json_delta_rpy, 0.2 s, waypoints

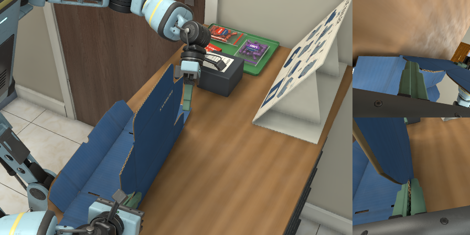R 604 -147 61, 0 93 -37, 100 -1 -1, 3. L 608 194 64, 14 -72 -68, 15 -67 73, 0. Base. Camera 933 -725 923, -27 68 -68, 93 36 0

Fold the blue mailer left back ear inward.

{"right": {"position": {"x": 0.0, "y": -0.5, "z": -0.1}, "rotation": {"roll": 0.2, "pitch": -0.3, "yaw": 0.1}, "grip": 0.00}, "left": {"position": {"x": 25.7, "y": -24.9, "z": -12.5}, "rotation": {"roll": -3.3, "pitch": -1.3, "yaw": 0.0}}}
